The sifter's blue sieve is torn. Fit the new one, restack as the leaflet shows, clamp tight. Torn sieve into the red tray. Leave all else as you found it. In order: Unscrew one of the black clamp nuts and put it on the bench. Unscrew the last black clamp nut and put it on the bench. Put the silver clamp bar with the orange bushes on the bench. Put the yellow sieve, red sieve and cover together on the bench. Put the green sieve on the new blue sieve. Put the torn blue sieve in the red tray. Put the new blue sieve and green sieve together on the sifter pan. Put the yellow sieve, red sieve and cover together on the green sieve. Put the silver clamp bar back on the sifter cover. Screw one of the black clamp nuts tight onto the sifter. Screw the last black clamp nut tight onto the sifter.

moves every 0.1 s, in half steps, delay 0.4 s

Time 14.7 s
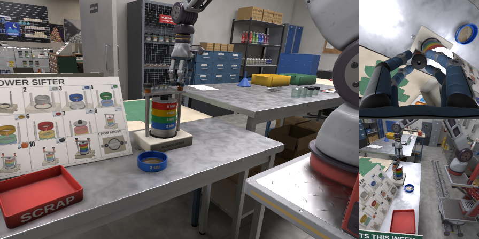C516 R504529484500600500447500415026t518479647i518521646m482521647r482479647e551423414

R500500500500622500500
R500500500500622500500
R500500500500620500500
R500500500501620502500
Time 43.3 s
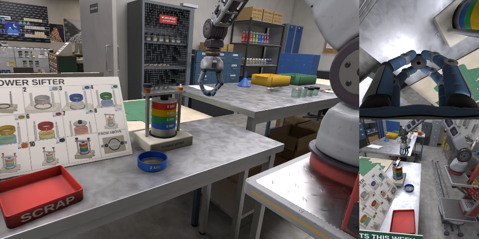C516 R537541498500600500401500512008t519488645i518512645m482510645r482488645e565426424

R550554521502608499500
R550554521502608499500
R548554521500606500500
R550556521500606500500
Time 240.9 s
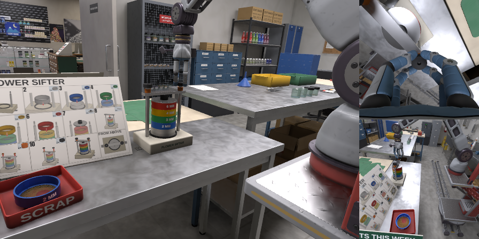C516 R504530484500600500517500598006t519489646i518511645m482513645r482488645e551424415

R501500498500454500500t500512495r500516493
hold
hold
hold
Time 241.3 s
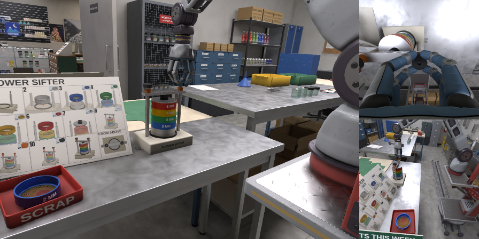C516 R504530485500600500588500548003t518490646i518508645m482514646r482488645e551423415

hold
R500500500500500500500t497502498i500487494m500489495r500515494
hold
hold
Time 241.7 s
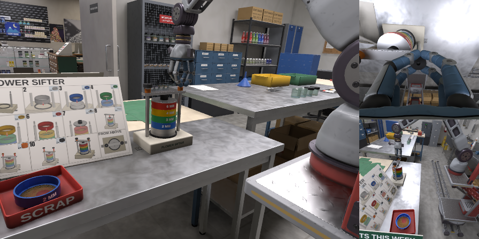C516 R505530485500600500577500564000t521497643i518509645m482509644r482486646e551424415

hold
R500500500500500500500
hold
hold
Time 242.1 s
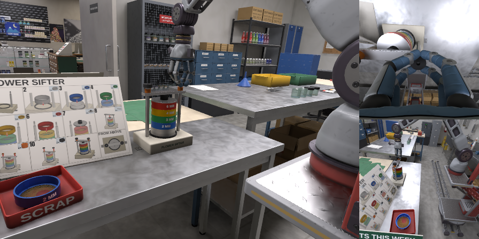C516 R505530485500600500578500563000t521496643i518509645m482509644r482486646e551424415

hold
R498498499500496500500t499502499i500488495m500490496r500515494
R497498497500494500500t499491502i500501499m500503499r500502498
R497498497t499471505i500523503m500524503r500481502
Rt499460504i500537502m500537502r500467501
Rt498461501i500538500m500538501r500466500
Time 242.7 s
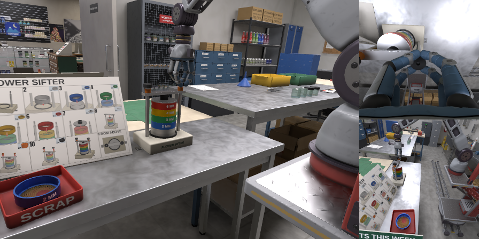C516 R505530485500600500578500562000t521496643i518509645m482509644r482486646e551424415

R500500500500498500500t498480499i500522499m500522499r500479499
Rt498493499m500508499r500492499
R500498500i500501500
R500486500
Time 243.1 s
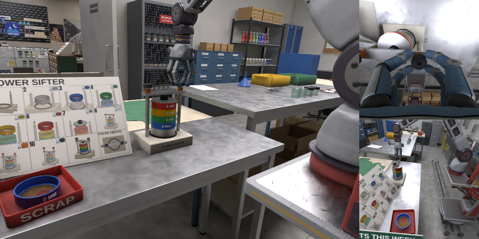C516 R504530484500600500577500564040t520471648i518527648m482527647r482472647e551424415

R502472499
R504450493
R512436484
R528438461
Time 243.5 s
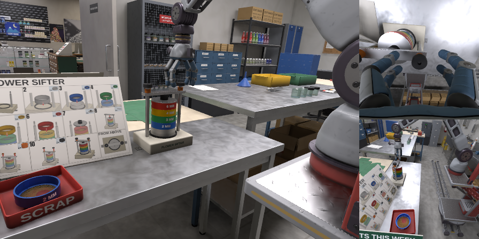C516 R504530484500600500576500565081t518452646i518548647m482548646r482452646e551424415

R545454439
R552464427
R552470429500500500500
R540480445
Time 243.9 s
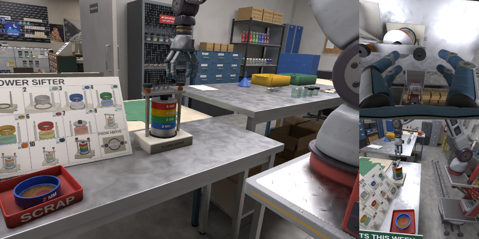C516 R505520483500600500576500565080t518452646i518548647m482548646r482452646e554419411

R525488466
R510496485
hold
hold
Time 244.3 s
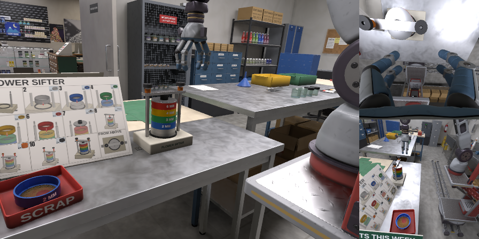C516 R515512469500600500576500565080t518452646i518548647m482548646r482452646e563408397

hold
hold
hold
hold
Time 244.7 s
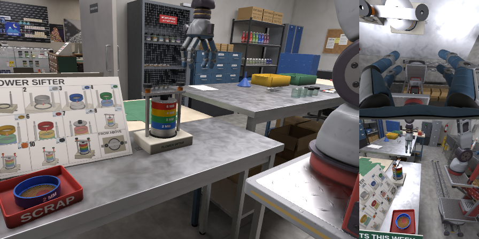C516 R519510464500600500576500565080t518452646i518548647m482548646r482452646e566406393

hold
hold
hold
hold
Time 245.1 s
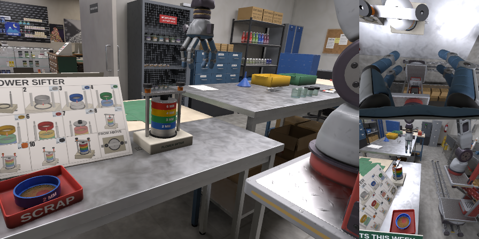C516 R519510464500600500576500565080t518452646i518548647m482548646r482452646e566406393

hold
hold
hold
hold
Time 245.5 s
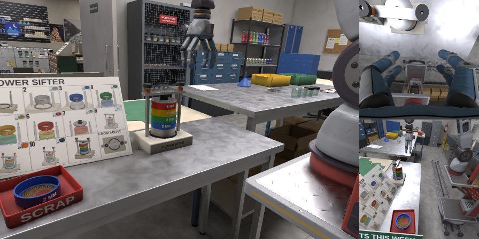C516 R518510464500600500576500565080t518452646i518548647m482548646r482452646e566406393

done
